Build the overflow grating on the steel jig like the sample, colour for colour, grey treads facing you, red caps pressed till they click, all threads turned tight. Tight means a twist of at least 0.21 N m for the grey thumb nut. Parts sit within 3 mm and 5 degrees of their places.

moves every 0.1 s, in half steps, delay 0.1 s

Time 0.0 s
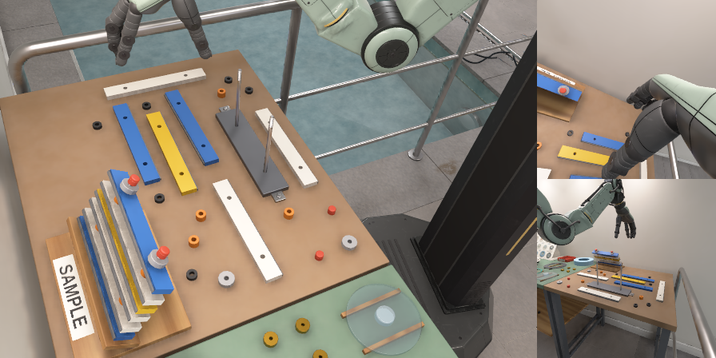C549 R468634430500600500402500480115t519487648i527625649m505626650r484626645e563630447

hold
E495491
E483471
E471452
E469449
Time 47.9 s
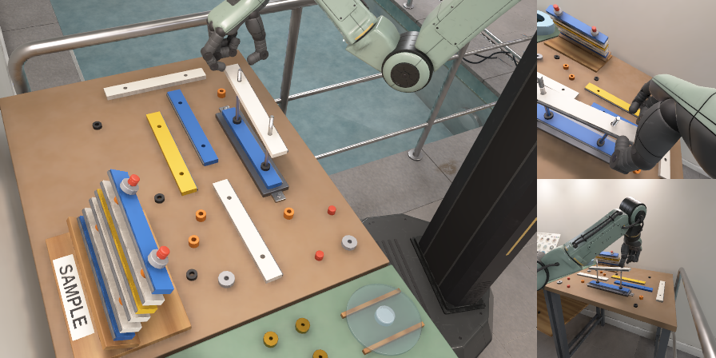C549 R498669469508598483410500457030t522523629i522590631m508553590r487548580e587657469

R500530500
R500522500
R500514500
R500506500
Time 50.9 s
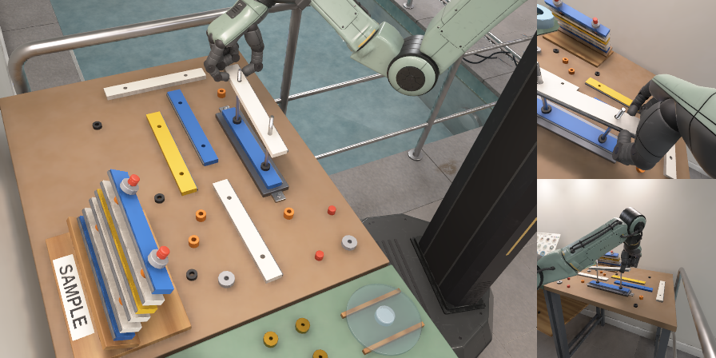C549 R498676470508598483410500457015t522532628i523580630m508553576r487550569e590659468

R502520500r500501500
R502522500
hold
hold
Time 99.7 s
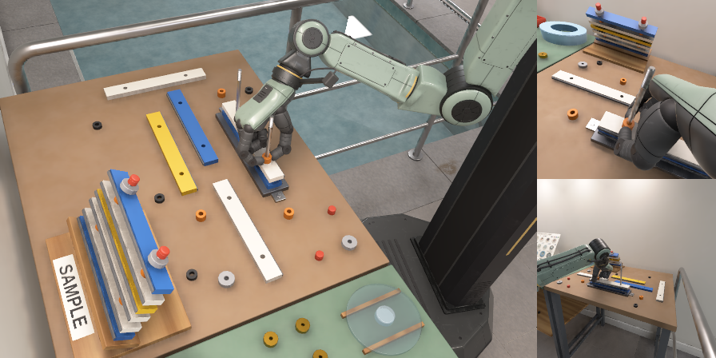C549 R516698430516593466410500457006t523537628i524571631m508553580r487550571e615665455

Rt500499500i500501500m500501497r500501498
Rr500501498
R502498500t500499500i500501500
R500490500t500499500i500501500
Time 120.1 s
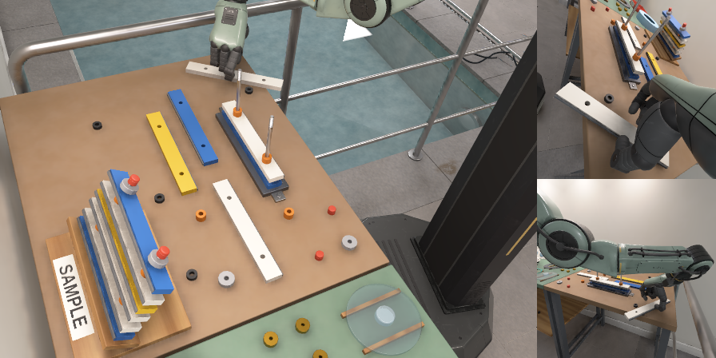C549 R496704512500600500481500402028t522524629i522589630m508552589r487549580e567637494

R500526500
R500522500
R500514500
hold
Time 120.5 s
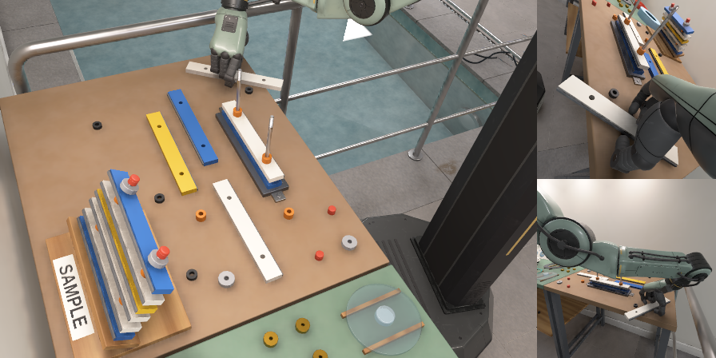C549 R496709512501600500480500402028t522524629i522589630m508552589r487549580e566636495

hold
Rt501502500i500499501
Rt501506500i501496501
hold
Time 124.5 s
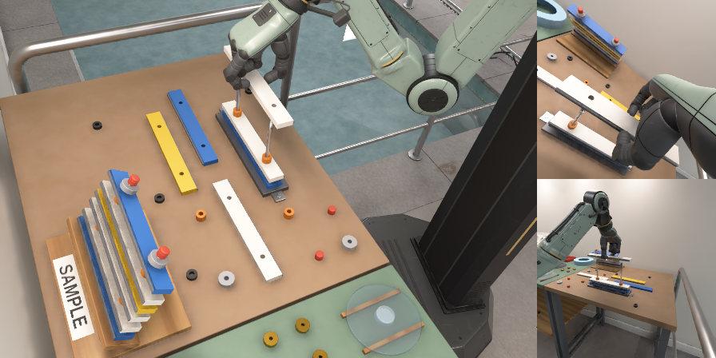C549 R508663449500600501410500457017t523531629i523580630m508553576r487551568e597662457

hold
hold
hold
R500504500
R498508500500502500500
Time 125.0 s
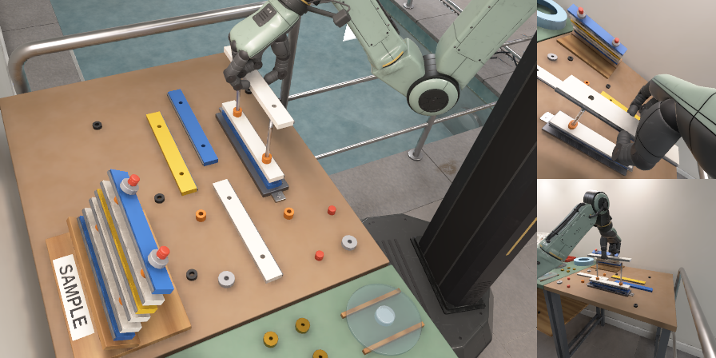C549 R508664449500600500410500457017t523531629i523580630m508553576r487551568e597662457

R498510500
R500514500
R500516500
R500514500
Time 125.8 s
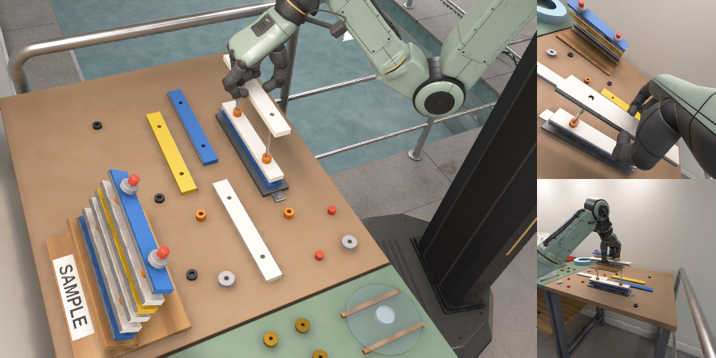C549 R507669449500600500409500458017t523531629i523580630m508553576r487551568e600663457

hold
R500506500
R500512500
R502518500
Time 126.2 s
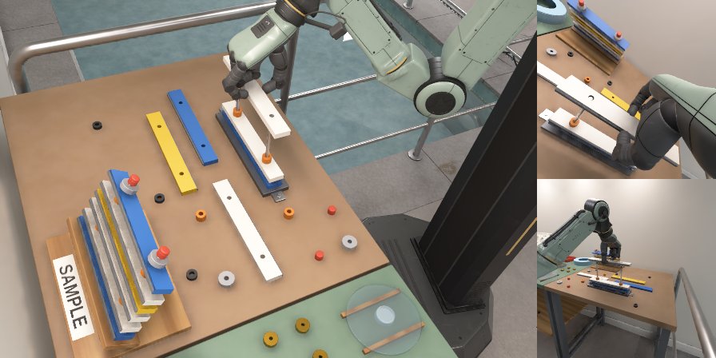C549 R507670449500600500409500458017t523531629i523580630m508553576r487551568e601663456

R502522500
R500520500
R500516500
hold
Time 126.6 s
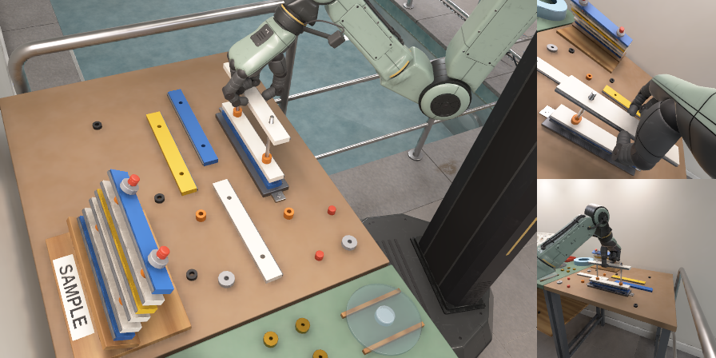C549 R508674449500600500409500458017t523531629i523580630m508553576r487551568e604664456

hold
hold
R500508500
R500520500t501505498m500501499r499501500
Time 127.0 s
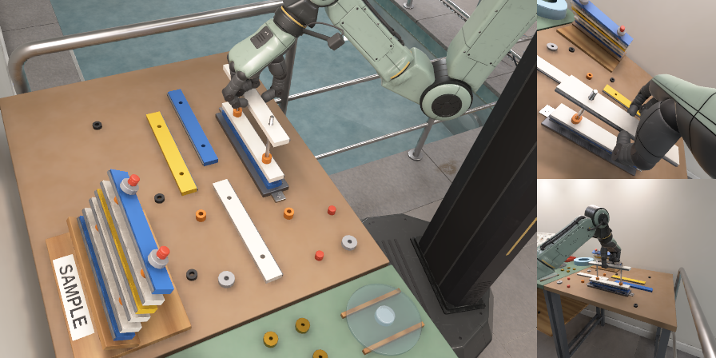C549 R507675449500600500409500458017t523531629i523580630m508553576r487551568e604664456

R500530500
R500536500
R500534500
R500524500
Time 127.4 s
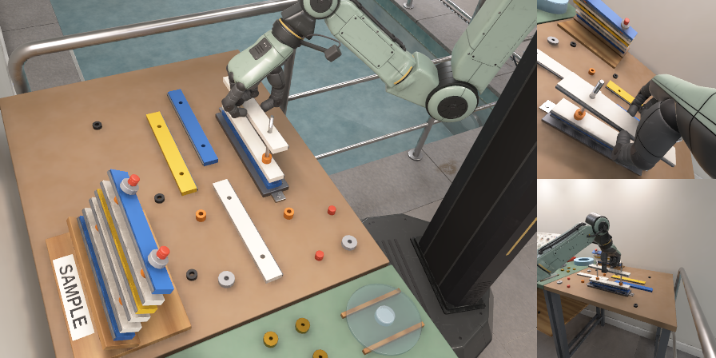C549 R507681449500600500409500458017t523531629i523580630m508554576r486552568e607664456

hold
hold
R500500500
hold
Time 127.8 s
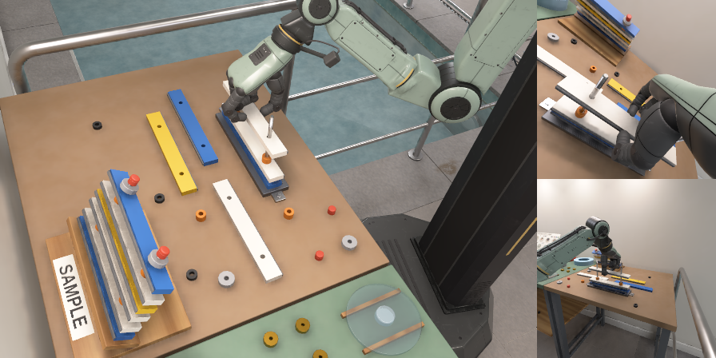C549 R507684449500600500409500458017t523531629i523580630m508554575r486552568e609665455

hold
R500502500502502502500
R500506500504502503500
R502512498504500501500
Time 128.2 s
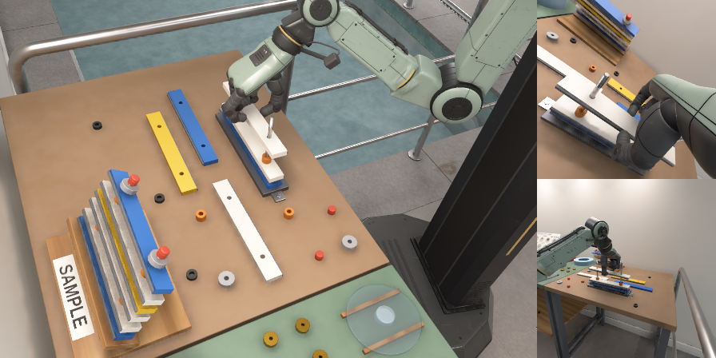C549 R507685449499600501409500458017t523531629i523580630m508554575r486552568e610665455

R500518498504500501500
R500524500
R500528500
R500528500
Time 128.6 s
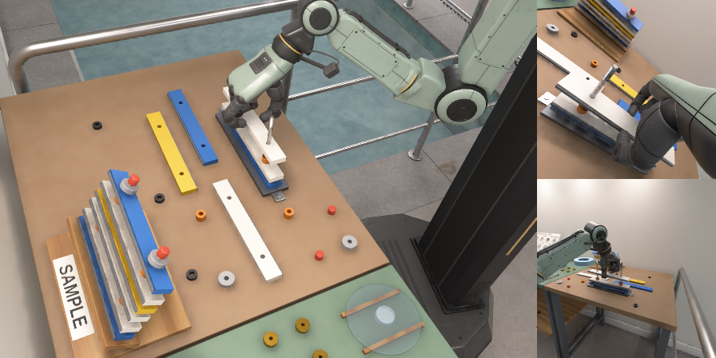C549 R508689449499600503409500458017t523531629i523580630m508554575r486552568e612665455

R500522500
R500516500
R500510500
R500504500
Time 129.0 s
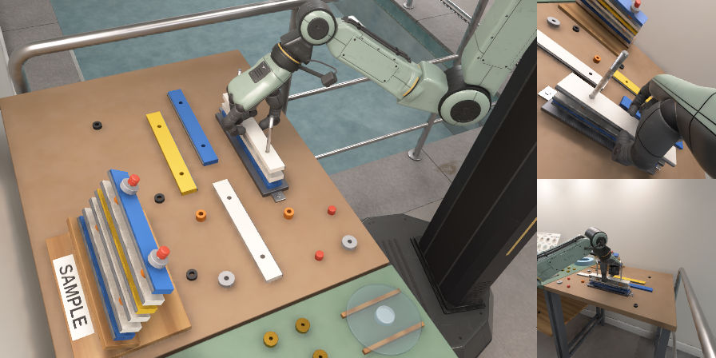C549 R507694449499600503409500458017t523531629i523580630m508554575r486552568e614665454

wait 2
Rt500502499i500497499
R500500500t500500501i500499500
Rt500499500i500501500
R500500500t500499500
R498492498t500499500i500501500
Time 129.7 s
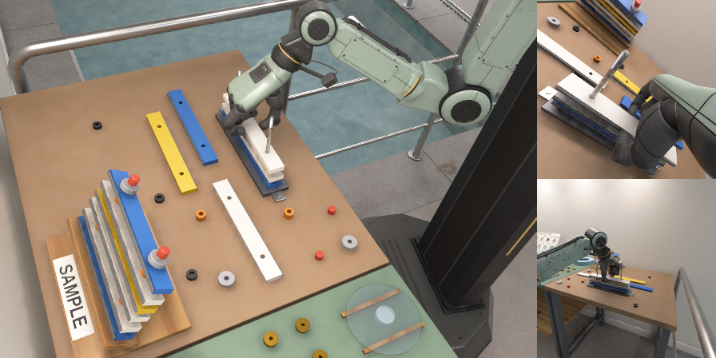C549 R508694449499600503409500458019t523530629i523581630m508554575r486552568e614665454

R495482493t500498500i500501500
R482472480496506499500t500495500i499505500
R467464463491512496500m500499503r500499502
R451466439487520495500t500498500m500499506r500498506
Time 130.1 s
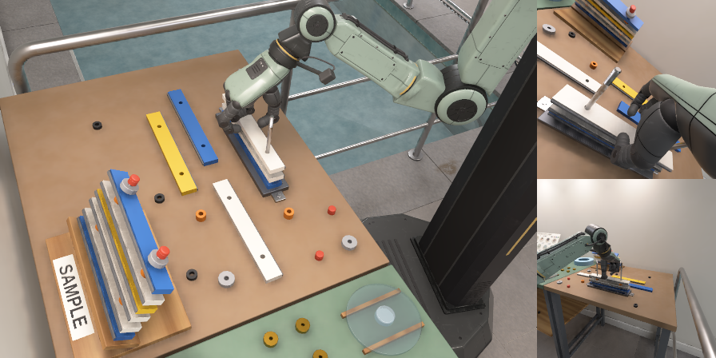C549 R505689446499600501408500461024t523526629i523585630m508554576r486552568e612665454

R443474421483526494500m500498509r501499506
R445488407481532494500m500499509r501499507
R453502401480536496500m500500507r501499506
R464518395482540500500
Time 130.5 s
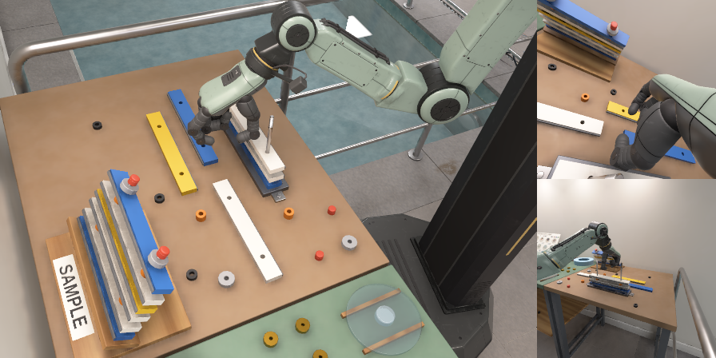C549 R493685427503599488402501482025t523525629i522587630m508552586r487550576e600663452

R475530393482544500500m500500502r500499503
R484536397483544503500
R491538402487544503500t499500499m500500501
R499538406489542504500
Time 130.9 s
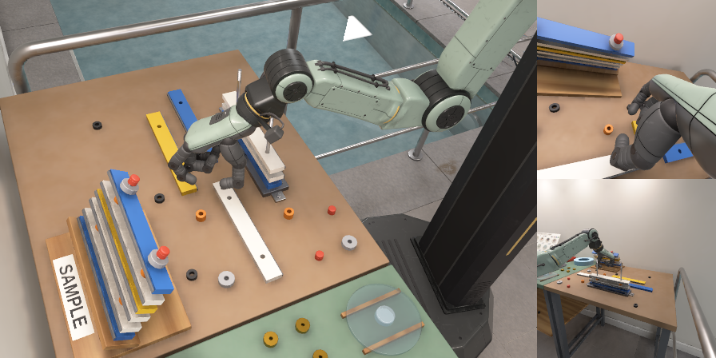C549 R488692404498597476401501514025t523526629i522587630m508552589r487548579e598662445

R500536408489542506500
R499532412489542506500
R499528412491542506500
R501528414493540505500
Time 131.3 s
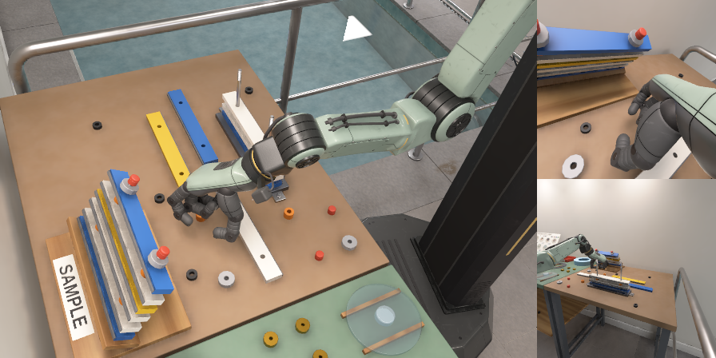C549 R487699384486595471411500545025t522526628i522587630m508553589r487548580e597661437

R500522431493534505500
R500514451495526503500
R499506473498514502500
R500500492
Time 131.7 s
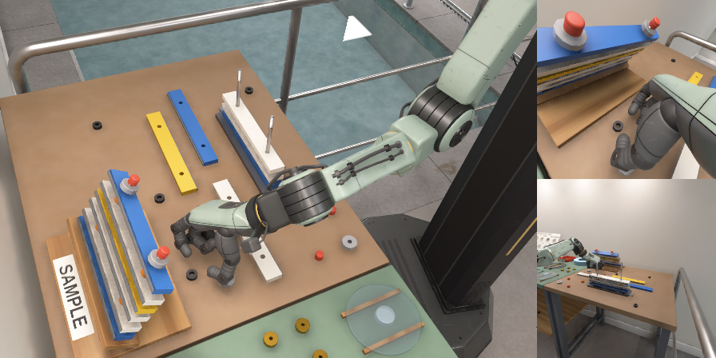C549 R486703370476593472424500564025t522526628i522587630m508553589r487548580e592657426

hold
hold
hold
R493506496t500501500i500498500
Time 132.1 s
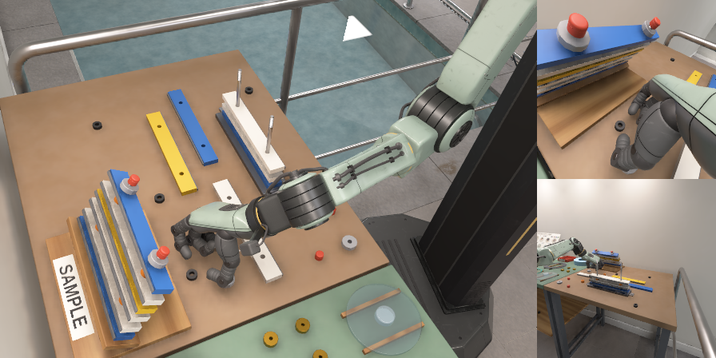C549 R486703369476593472424500565025t522526628i522587630m508553589r487548580e591656425

R485514495t500504500i500495500
R483522494t500505500
R485526495t500503500i500499500
R493522496i500498499m500500499r500500499
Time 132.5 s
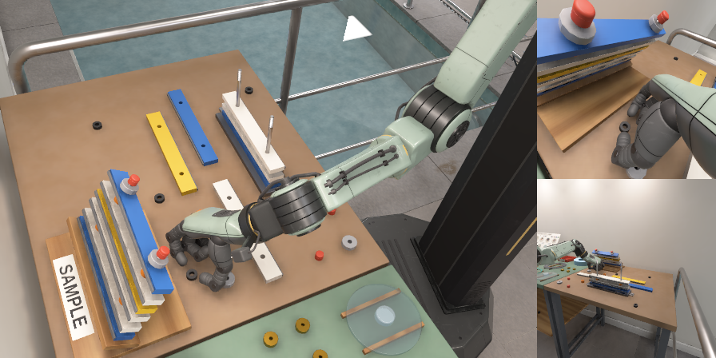C549 R483707368476593472424500565019t522529628i523582631m508553589r487548580e589655423

R498516500t500498500i500499500m500500501r499500500
Rt500501500
Ri500498500m499500500
Rt500503500i500496499m500500496r500501497
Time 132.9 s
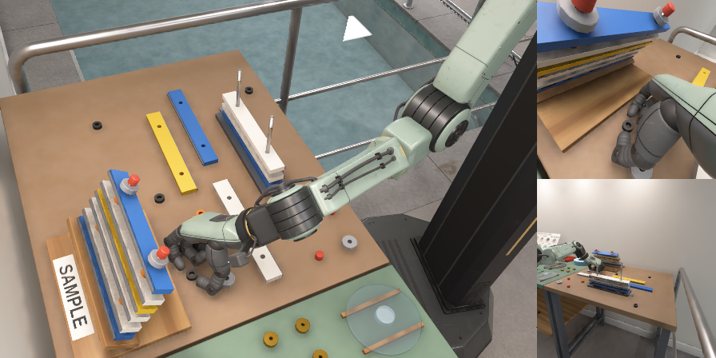C549 R483709368476593471424500565018t522530628i523581630m508552590r486548579e588654423

Rt501505499i501495498r501500496
Ri500496499m500500496
R500504500t500503500i500498500m500500496r500500497
Ri500499500m500500496r500500497
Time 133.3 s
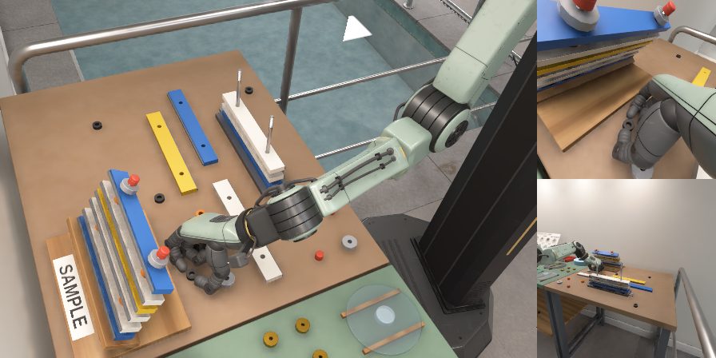C549 R483710368476593471424500565012t523534627i524577629m508552586r487548576e588654423

Rt499502500i500498500m500500496r500500497
Rm500500496r500501497
Rt499502500i500498500m500500496r500501497
Rt499502500i500498500m500501497r500501497
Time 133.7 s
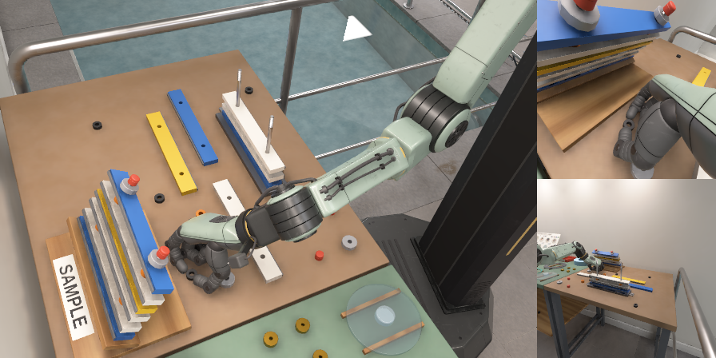C549 R483710368476593471424500565008t523537627i524574629m508553580r487549572e588654423

Rr500501498
Ri500498500
Rt500502501
Ri500498500r500501500
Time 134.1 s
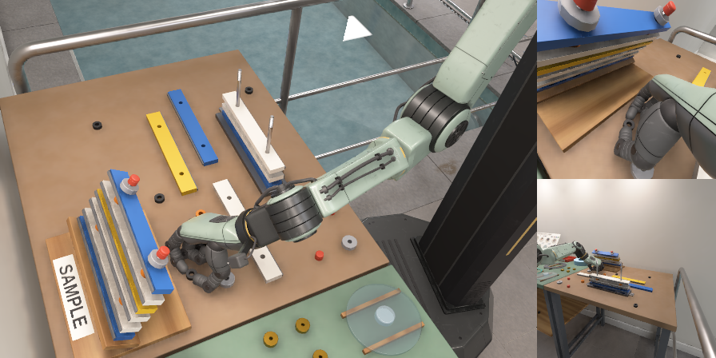C549 R483710368476593471424500565006t523538627i524573629m508554578r486550569e588654423

Rt500502500i500498500
Rt500502500
Rt500503500i500497500
Ri500497499
hold
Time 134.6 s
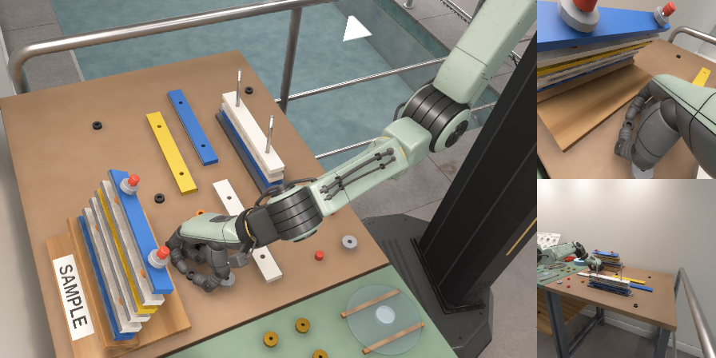C549 R483709368476593471424500565006t523538628i524572630m508554578r486551569e588654423

R502502500500498500500
R502496502
R503484507500498500500
R511464518500492500500
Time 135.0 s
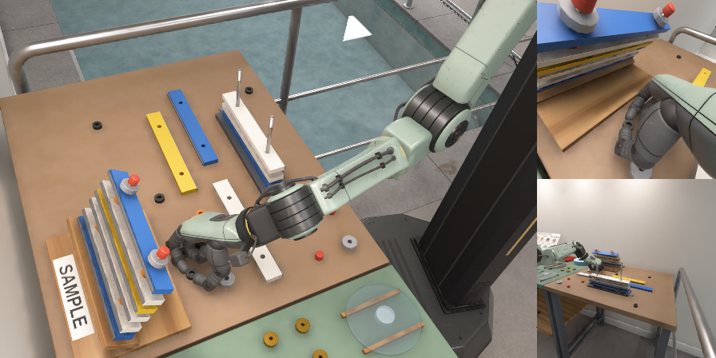C549 R483709368476593471423500564005t523538628i524572630m508554578r486551569e589655423

R520452533500484500500t500502500i500498500m500500502r500499501
R527446548500476498500m500499503r500499502
R533444560500472498500t500502499m500499503r500499503
R537440567500468500500t500503499i500497499
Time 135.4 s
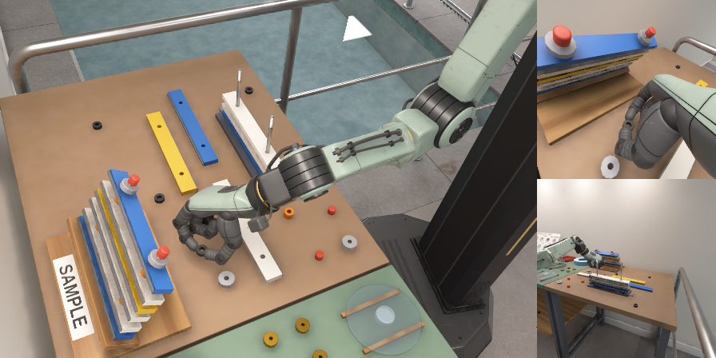C549 R488698376481593468415500553005t522538629i524572631m508553580r487550571e594659430

R543436572500464500500t500503499r500500501
R546432575500462498500t500503499i500498499m500500499r500500499
R548430575500462498500t500500501i500499501m500500509r500498508
R548430575500460500500t500503501i500496501
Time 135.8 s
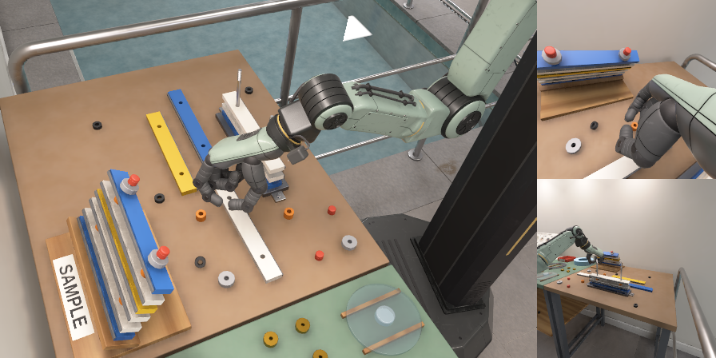C549 R498683392490593465404500528000t522542627i524569630m508552580r487550572e604663442

R548432575500458500500t500503501
R546436577498458500500t500504500i501495500
R540444575498458498500t500504500i501495500
R523470548500472498500t500504500
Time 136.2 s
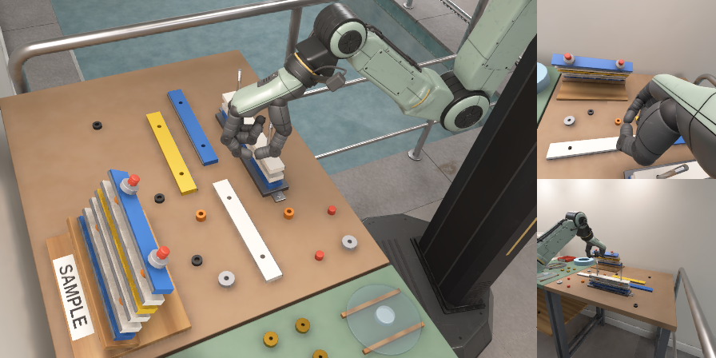C549 R509669409500593462400499498000t522545629i525565631m508552589r487548580e609665449

Rt500504500i500498500
Rt500500499i500499499
R500500498500500500500t500501499i500497498m500500499r500500499
R496508491500502500500t500498499i500501499
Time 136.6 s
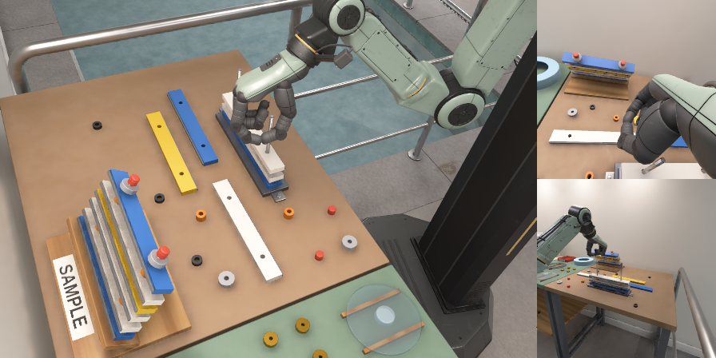C549 R511667412503593463401500490000t522547629i525563631m508552589r487548580e608665451

R486522481500506500500t500492500i499510500
R473540464500510500500t500486501i498517500m500500501
R464556446500514500500t500486502i498516500r500500501
R458568434500518500500
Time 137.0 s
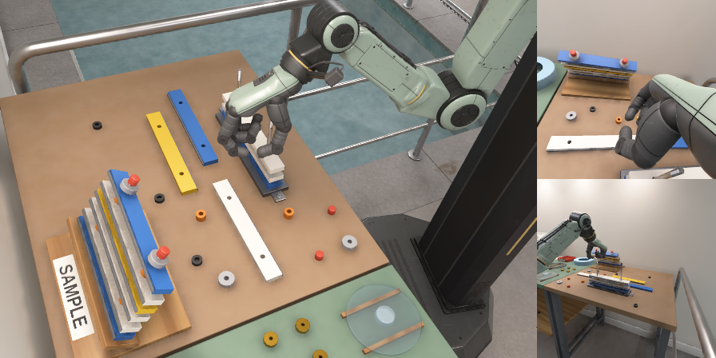C549 R506673407502593463400500495008t522537629i524575631m508552589r487548579e608665450

R455572432500518502500t500497499
R453574429500518502500
R453574429500520502500t500500499
R455570432500520502500
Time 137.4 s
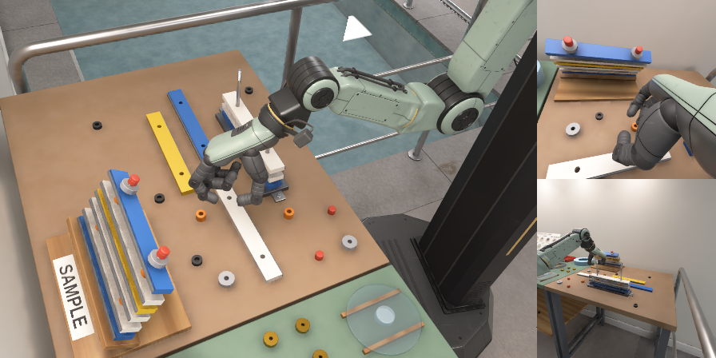C549 R496689391498593463400501508017t522531629i523581630m508552590r487548580e605664446

R460566437500518502500
R467552451500514502500
R478534467500510502500
R487518481
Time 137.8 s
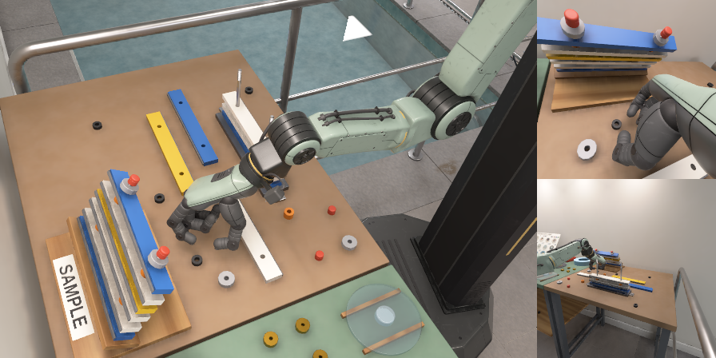C549 R488702379493593464402501520017t522531629i523581630m508552590r487548580e598661439

hold
hold
hold
hold
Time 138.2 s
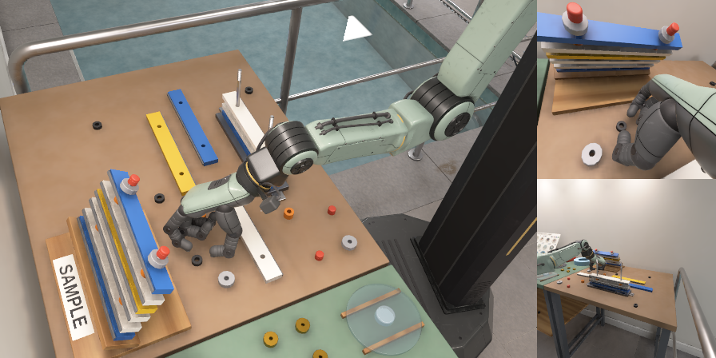C549 R487704378492593464402500521017t522531629i523581630m508552590r487548580e597661438

R495506495
R492514490
R490522490
R491524492
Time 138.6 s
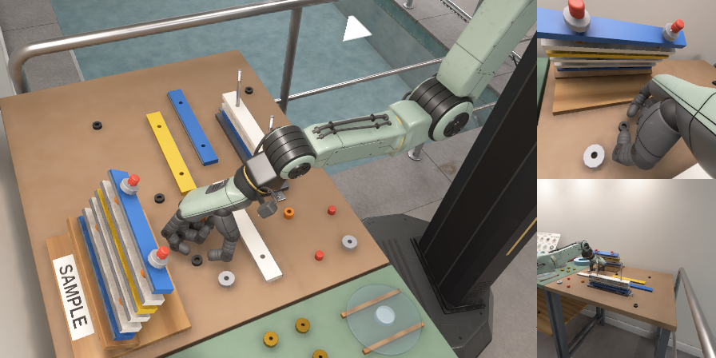C549 R486706376492593464402500521017t522531629i523581630m508552590r487548580e596660437

R495520495
R498516500
hold
hold
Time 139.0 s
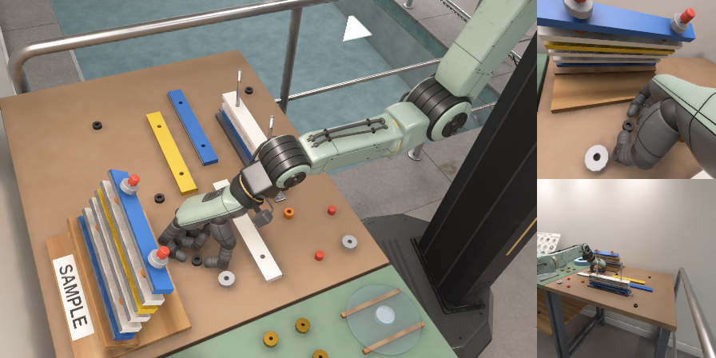C549 R484709375492593463402500521016t523531628i523581630m508552590r487548580e594660436

hold
R502506500t499503500i500497500
Rt499505500i500495500
hold
Ri501495500
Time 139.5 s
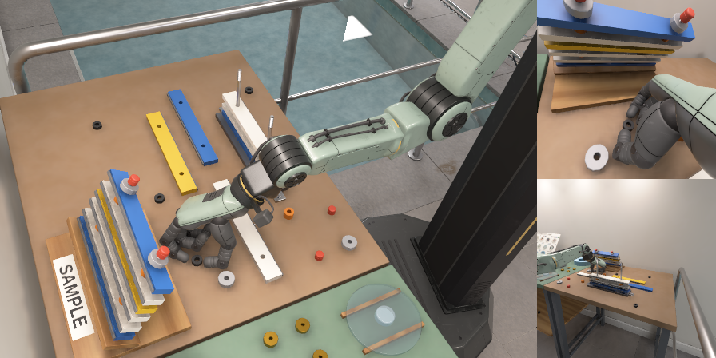C549 R485709375492593463402500521012t522534628i523578630m508552590r487548580e594660436

Ri501495500
hold
Rt500502501i500495501
Rt500503501
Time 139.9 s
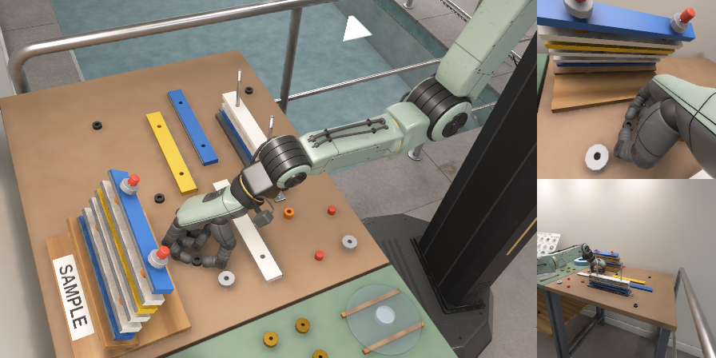C549 R485709375492593463402500521007t522536628i524573630m508552590r487548580e594660436

R500506502t500499500i500499499r500500499
Rt500502499i500498498m500500497r500501497
Rm500499496r500500496
Rt500503500i501497499r500500496
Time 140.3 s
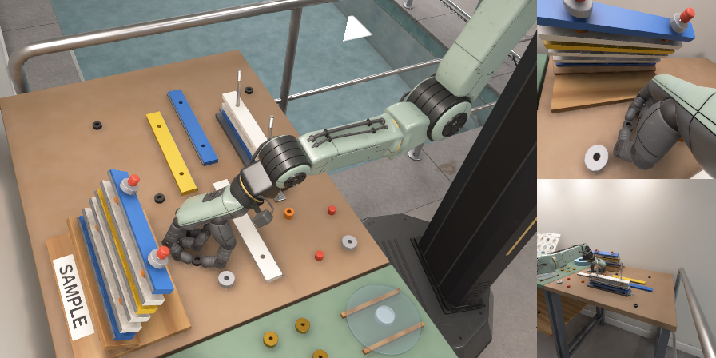C549 R484709375492593463402500521006t523537628i524571630m508553588r487549578e594660436

Rt500503500m500500496r500500497
Rm500500496r500500497
Rt499503499m500500496r500500497
R502500502i500496498m500500496r500501497
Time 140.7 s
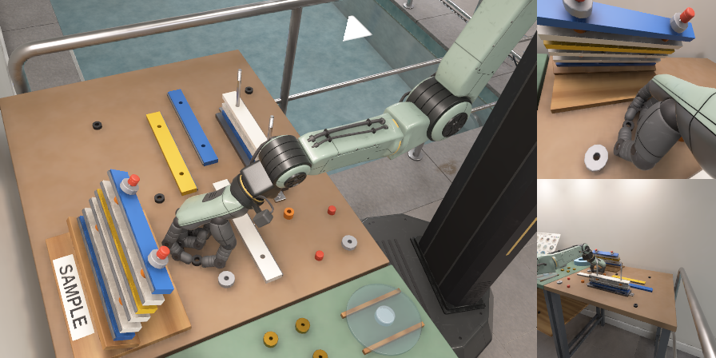C549 R484709375492593463402500521005t523537628i525571630m508552583r487548574e594660436

R502490502
R508472512500498500500m500501497r500501498
R517452528498496500500
R529436547498492500500r500501498
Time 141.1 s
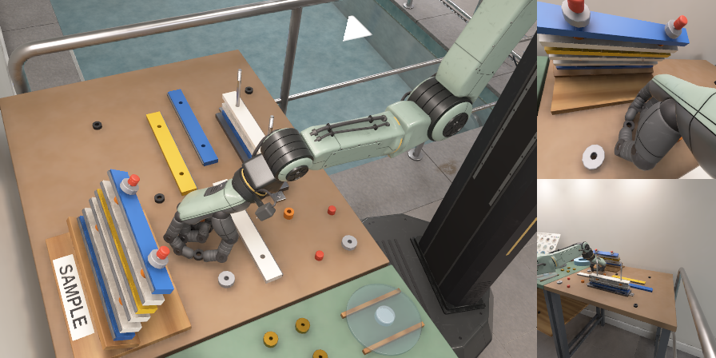C549 R486705377492593463402500520005t522538628i524571630m508553579r487550571e595660437

R538428563500486500500
R545424570500482500500
R550422575500482498500
R550420575500480498500
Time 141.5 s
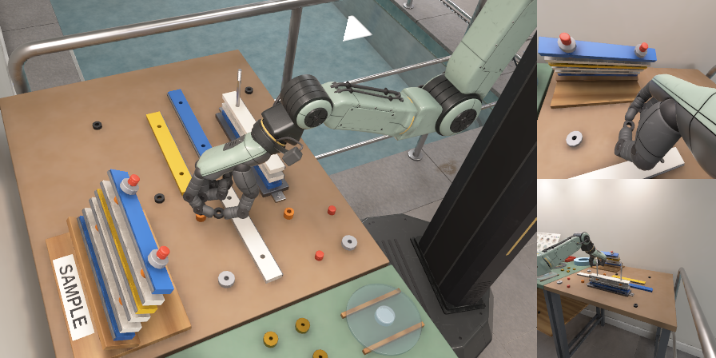C549 R495689391496592462401499510006t522538628i524571630m508553578r486551569e603663444

R550420575500476498500
R549424579500472498500
R549428581500468498500
R546436585500464498500
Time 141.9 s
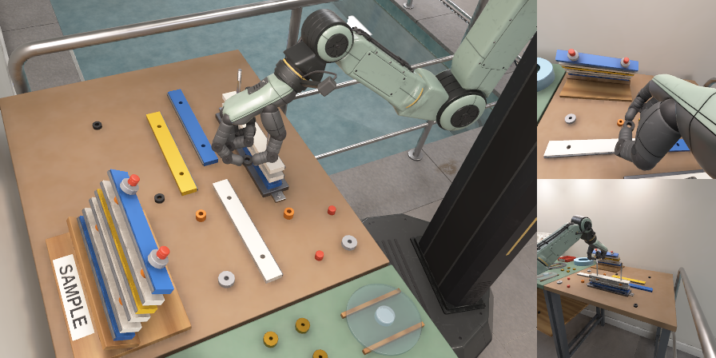C549 R506672408502592462400499492005t522538628i524571630m508553578r486551569e608664450

R541450590500458498500
R532470582500460498500
R521492566500466498500
R512508543502476498500
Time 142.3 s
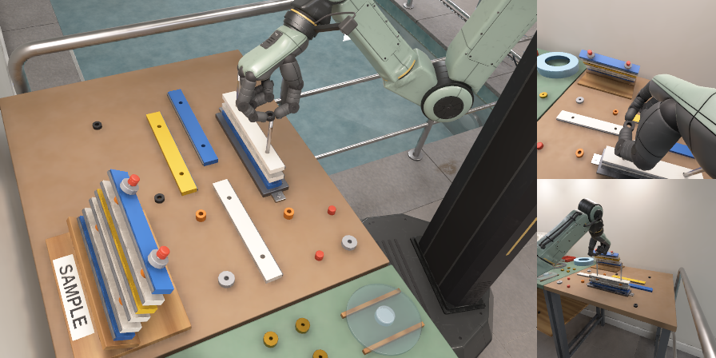C549 R515663426512593464406498465005t522538628i524571630m508553578r486551569e604664455

R504514521502488498500
R501510506
R500504500500498498500
hold
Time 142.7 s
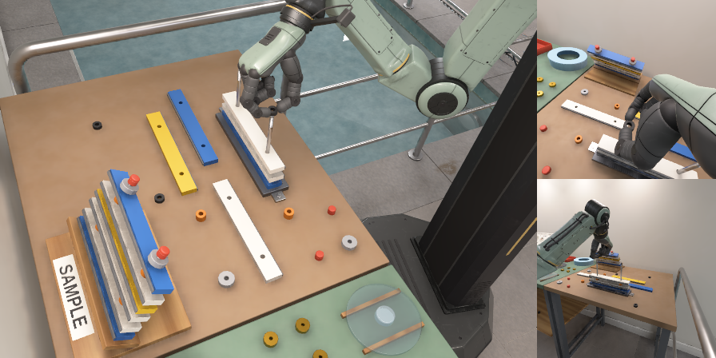C549 R516665430516593466410499457005t522538628i524571630m508553578r486551569e602663457

hold
hold
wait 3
R500502500
R502506498
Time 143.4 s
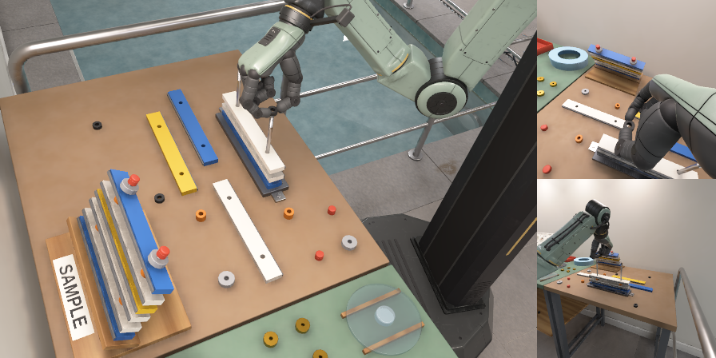C549 R516665430516593466410500457005t522538628i524571630m508553578r486551569e602663457

R503510496
R502514498
R500520500
R500530500
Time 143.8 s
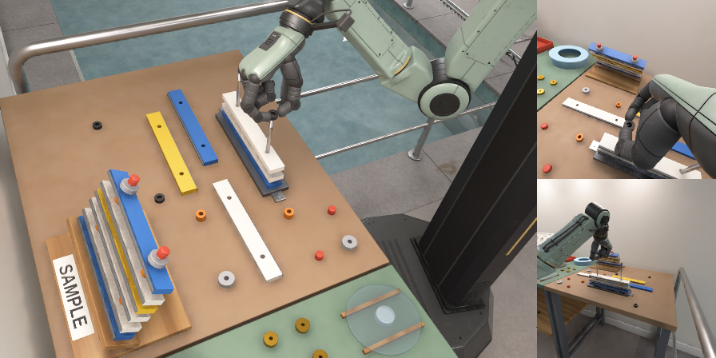C549 R516667430516593466410500456005t522538628i524571630m508553578r486551569e603664456

R500544500
R500556500
R500564500
R500562500
